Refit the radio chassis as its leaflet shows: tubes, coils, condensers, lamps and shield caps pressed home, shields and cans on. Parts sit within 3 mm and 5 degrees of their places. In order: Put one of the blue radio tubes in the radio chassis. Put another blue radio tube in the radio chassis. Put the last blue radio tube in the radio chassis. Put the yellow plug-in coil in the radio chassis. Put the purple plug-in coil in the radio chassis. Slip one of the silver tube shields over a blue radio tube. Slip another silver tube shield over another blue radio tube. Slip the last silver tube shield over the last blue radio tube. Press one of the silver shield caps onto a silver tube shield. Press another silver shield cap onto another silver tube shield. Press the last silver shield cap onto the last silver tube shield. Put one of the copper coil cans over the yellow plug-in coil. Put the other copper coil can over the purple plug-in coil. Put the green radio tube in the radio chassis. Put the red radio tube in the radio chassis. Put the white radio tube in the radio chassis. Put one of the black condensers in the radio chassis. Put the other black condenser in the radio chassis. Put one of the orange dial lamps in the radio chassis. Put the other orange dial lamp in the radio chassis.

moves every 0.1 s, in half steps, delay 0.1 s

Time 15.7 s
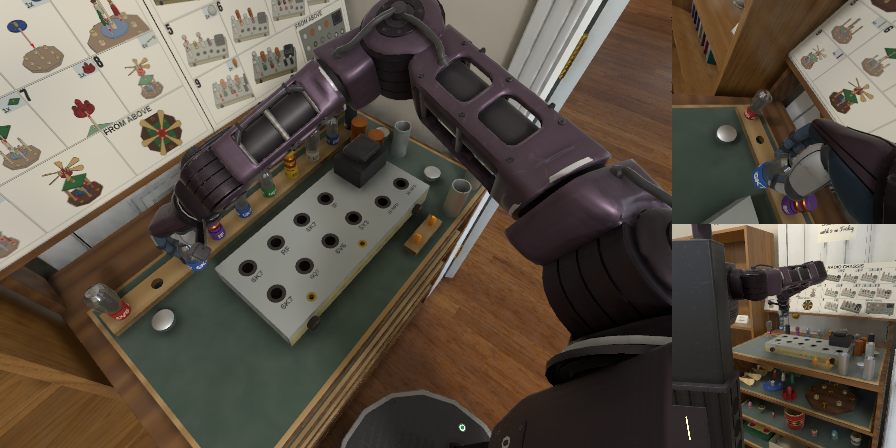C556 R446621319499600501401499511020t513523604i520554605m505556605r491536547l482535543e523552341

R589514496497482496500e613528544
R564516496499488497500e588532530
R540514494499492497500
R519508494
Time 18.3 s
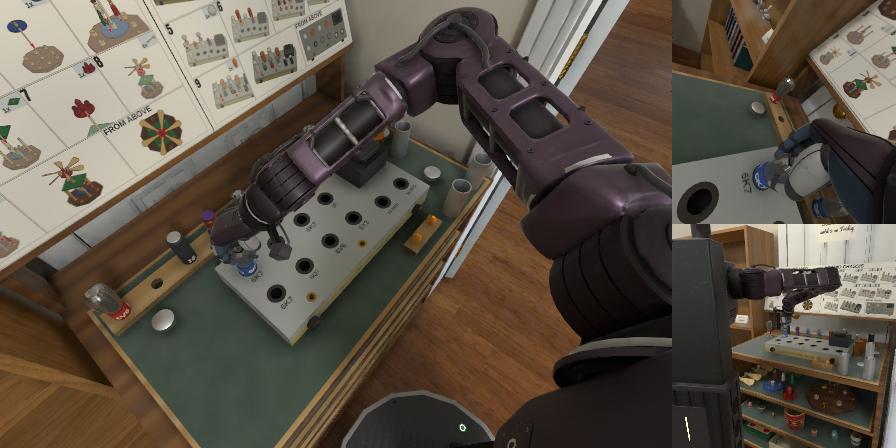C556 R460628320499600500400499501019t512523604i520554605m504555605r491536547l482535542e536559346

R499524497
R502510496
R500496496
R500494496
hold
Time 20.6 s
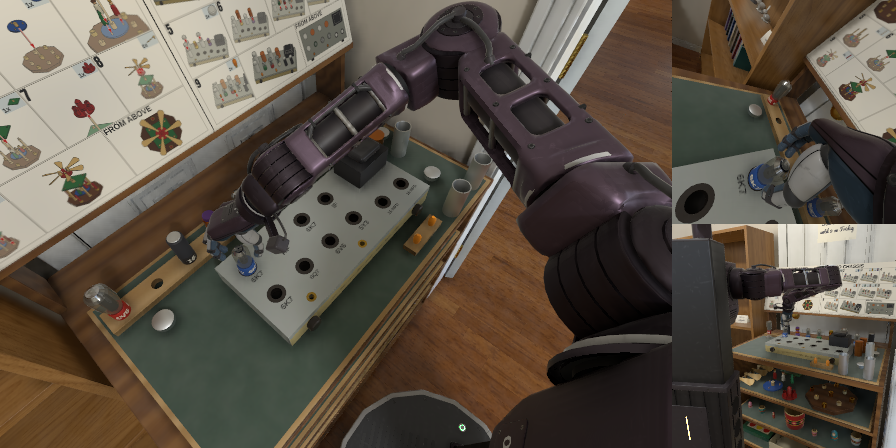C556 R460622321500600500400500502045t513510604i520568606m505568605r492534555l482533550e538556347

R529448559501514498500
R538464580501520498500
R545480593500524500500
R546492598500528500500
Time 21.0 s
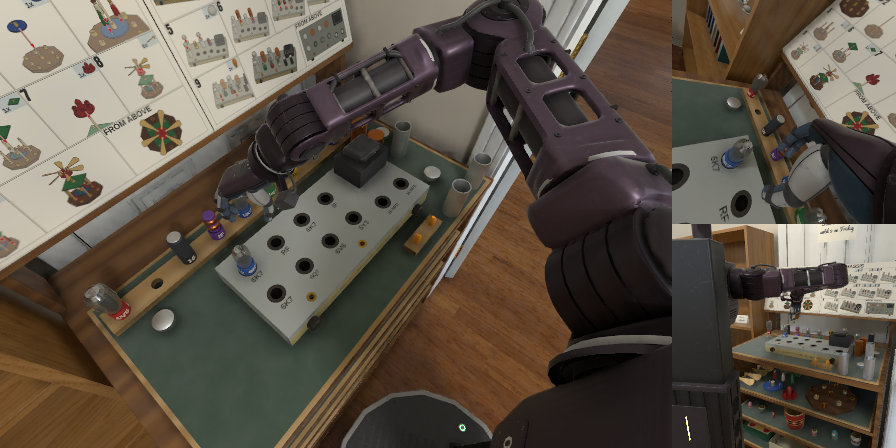C556 R467613337499600500401499515045t513510604i520568606m505568605r492533555l482533550e552556349

R546504598501530498500
R544512599501532498500
R543516597501532498500
R542516598501532498500
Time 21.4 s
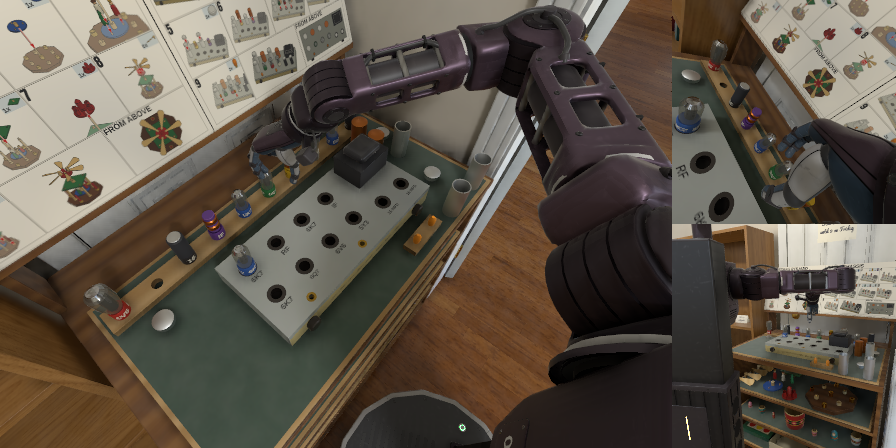C556 R477614359500600500407500536045t513510604i520568606m505568605r492533555l482533550e564559349

R543516597501532498500
R543514597500534500500
R542512594500532500500
R542512594499532497500
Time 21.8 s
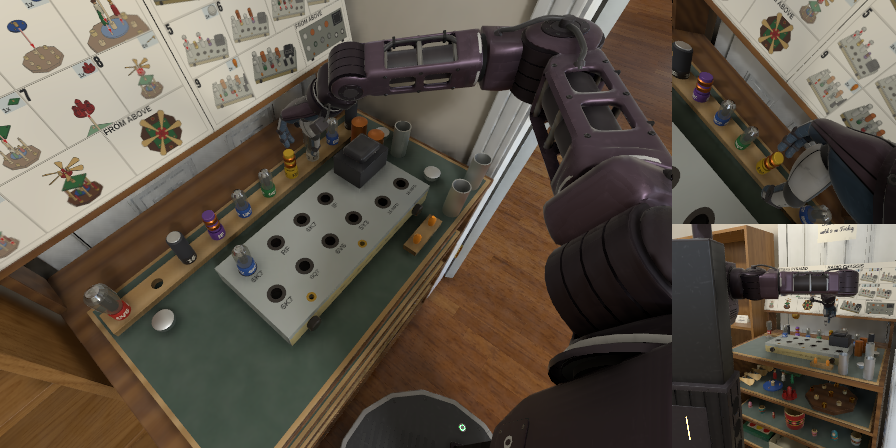C556 R486617380500600499418500557045t513510604i520568606m505568605r492533555l482533550e569561348

R542514594499530497500
R542516594500526500500
R539522587502522501500
R534526576501520498500
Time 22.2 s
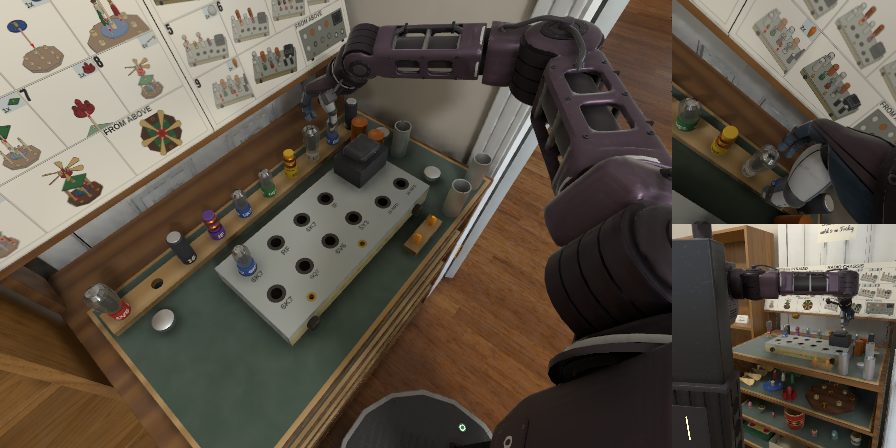C556 R494620401500600499430501571045t513510604i520568606m505568605r492533555l482533550e568561348

R526526557501514498500
R517522535501508498500
R510514515501504498500
hold
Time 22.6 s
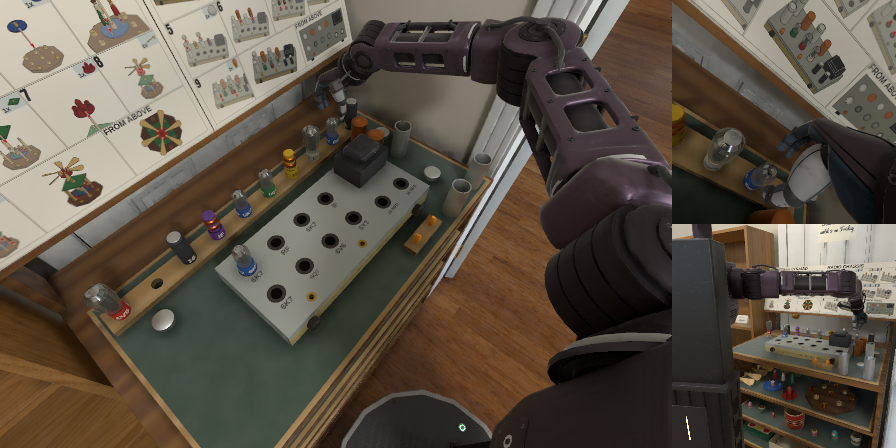C556 R499625413500600499436501577045t513510604i520568606m505568605r492533555l482533550e563562349

R501502485
R501500482500500500500
hold
R501500482
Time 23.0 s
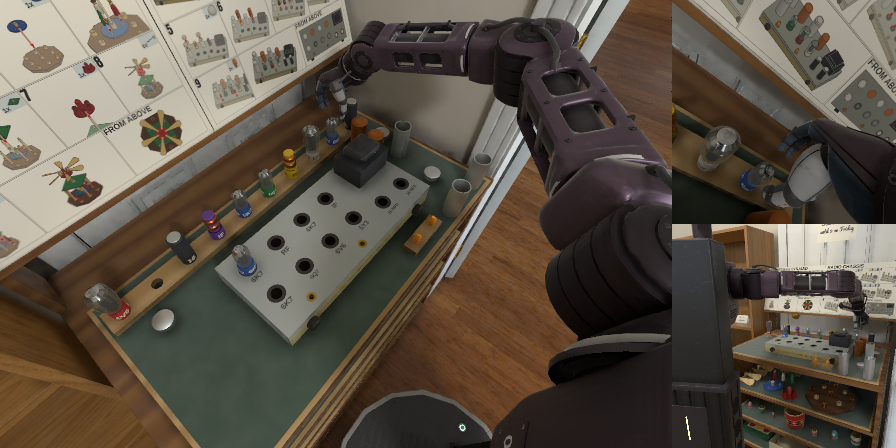C556 R498625413499600499436500577045t513510604i520568606m505568605r492533555l482533550e562562349

hold
hold
hold
hold
R502528483
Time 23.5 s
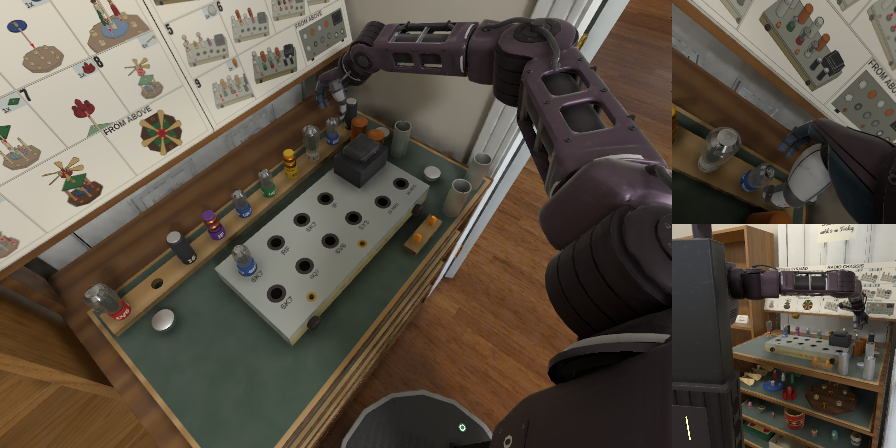C556 R498625413499600499436500577045t513510604i520568606m505568605r492533555l482533550e562562349

R503552481
R505558482502498496500
R504544484
R503524481
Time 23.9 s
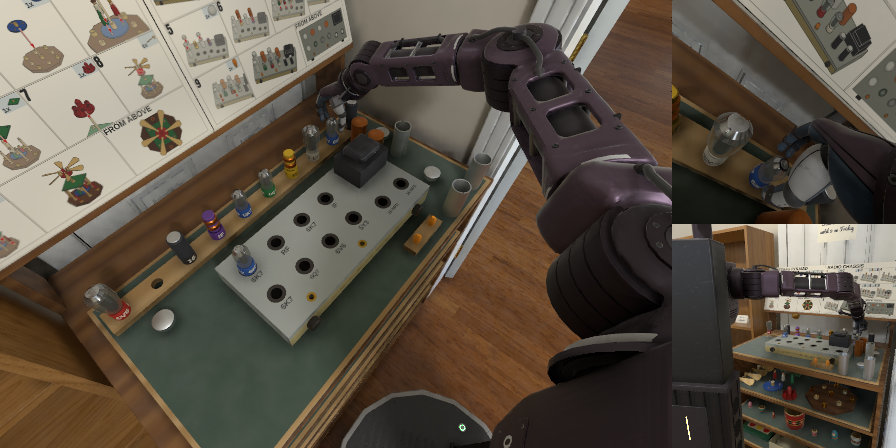C556 R498635413500600499436501577045t513510604i520568606m505568605r492533555l482533550e558564349

hold
hold
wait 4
R503494481
hold
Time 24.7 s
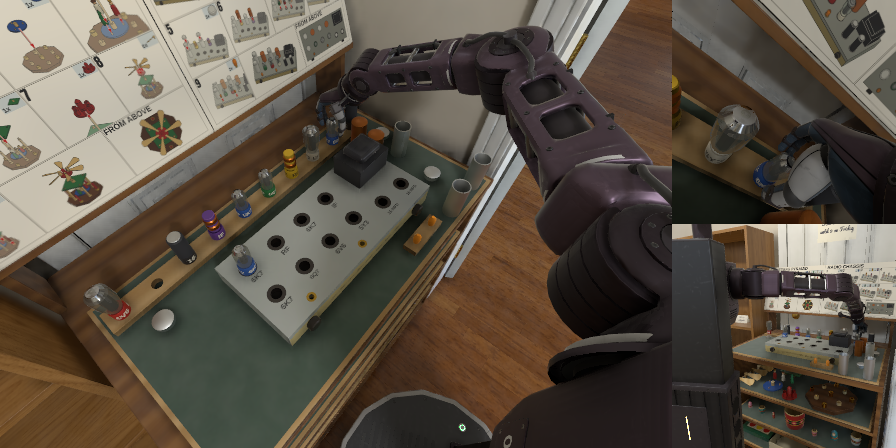C556 R498636413499600499436501577045t513510604i520568606m505568605r492533555l482533550e558565349

hold
R505498482
hold
Rt500505500i500495500m500495500
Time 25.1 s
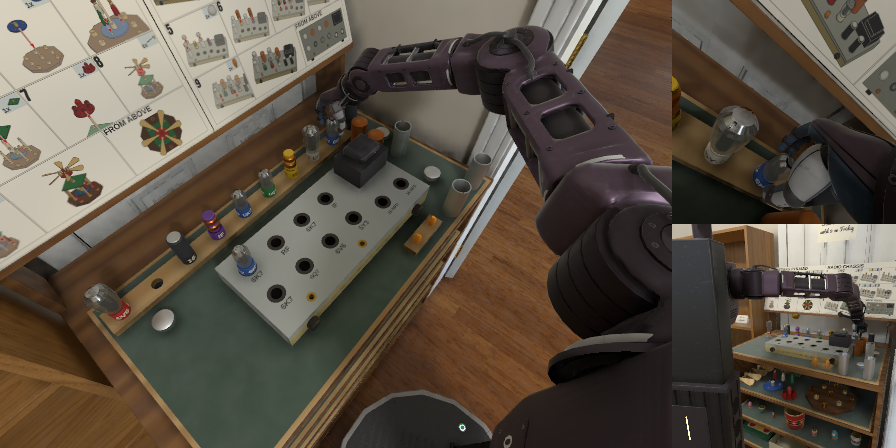C556 R498636413499600499436501577045t513510604i520568606m505568605r492533555l482533550e558565349

hold
Rt500505500i500495500m500495500
Rt500504500i500494500m500495500
Rt500504500i500494500m500495500
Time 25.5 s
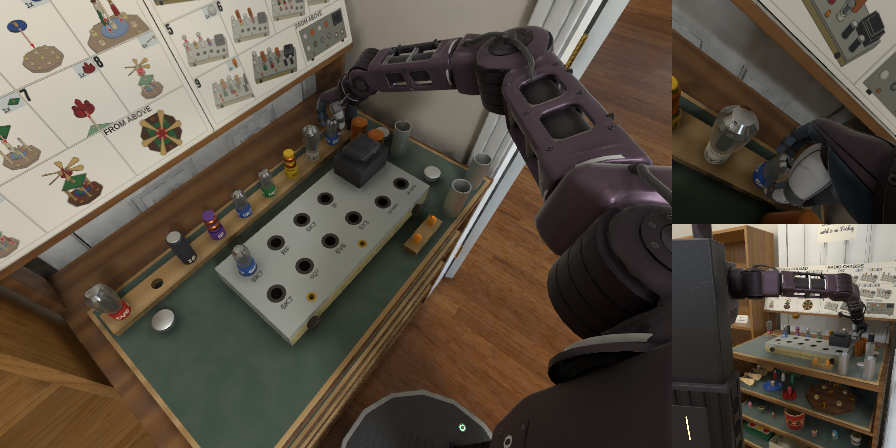C556 R498636413499600499436501577033t513516604i520562606m505562605r492533555l482533550e558565349

Rt500504500i500494500m500495500
Rt500504500i500494500m500495500
Rt499504500i500494500m500495500
Rt499499500i500493500m500499500
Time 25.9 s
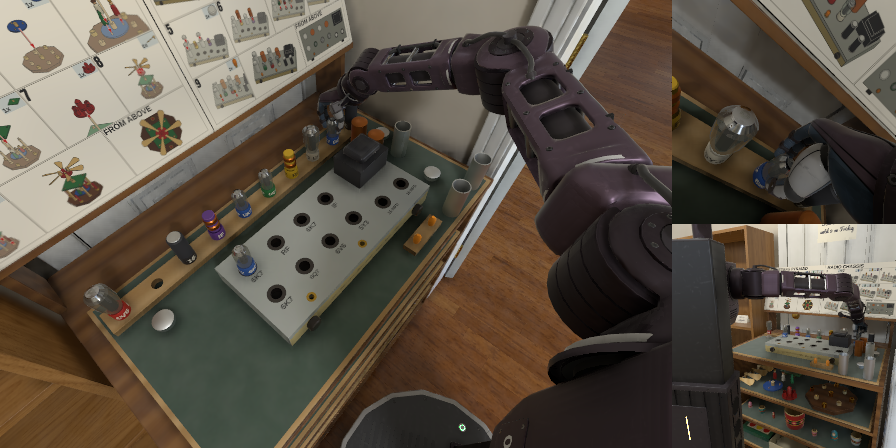C556 R498636413499600499436501577024t513519605i520555606m505556606r492533555l482533550e558565349

Rt500506499i499496499m500497499
Rt502520494i498491496m500492496r500501498l500500499
Rt504531488i497487494m499487494r500500497l500500498
Rt503524492i498489496m499490496l501500498
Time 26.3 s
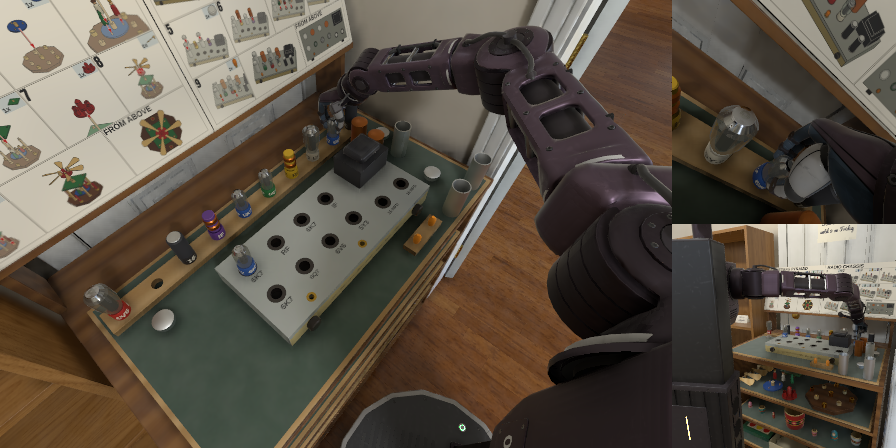C556 R498636413499600499436501577021t513521604i520553605m505555605r492534553l482533549e558565349

Rr500500498l501501498
Rt502523492i499488496m500489496r500500498l501501498
R505498482t502524492r500500498l500500498
Rt502524491i498487495m500488495r500500498l500500498
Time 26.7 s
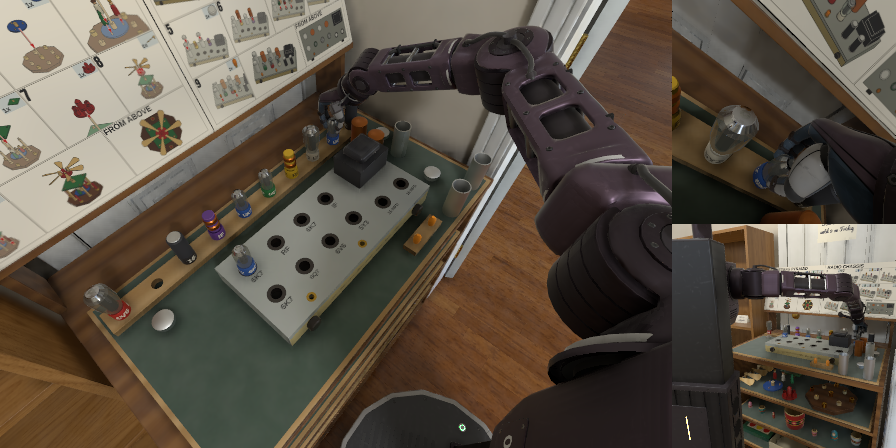C556 R498636413499600499436501577020t513521604i520553605m505555605r492534551l482534546e558565349

Rt502525491r500500498l500500498
Rr500500498
R504484480t503526490i498486495m500487494r500501498l500501498
R505466478t503527490
R502446467502494496500
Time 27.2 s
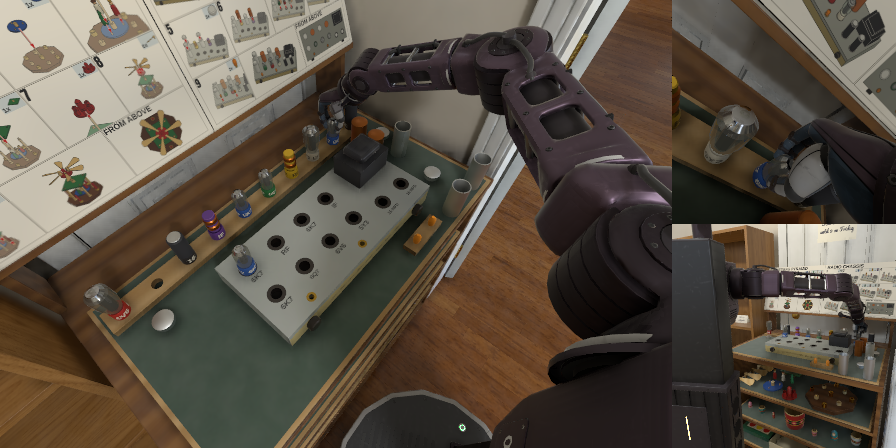C556 R498635413499600499436501577020t513521604i520553605m505555605r492534548l482534543e559564349

R501432453499490497500t503528489r500501499
R503420440499484497500t503529488i497486494m499486494
R507420433501478498500t504531486i497484493m499485493
R504428418501474498500i497484494r499501500
